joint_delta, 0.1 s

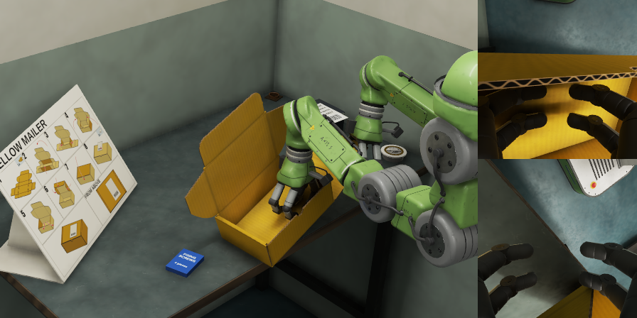R joints -1 -9 81 34 74 -142 -84, 505 -115 897, -10 31 -95, -81 53 26, 47, tips 19 -32 131, 18 31 131, -18 32 130, -18 -31 131. L joints -15 -4 76 29 43 -126 -25, 533 81 861, 0 2 -100, -9 100 2, 22, tips 19 19 131, 18 -19 130, -18 -19 131, -18 19 130. Torso joints 690. Base. Camera -430 1244 1876, 61 -61 -50, -70 -72 3

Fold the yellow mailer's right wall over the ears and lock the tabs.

R463546490451433501606501t500500501i500500500m500500501r500500500 L500501500500500500500501t500500501i500500500m500500500r500500500 B500500500
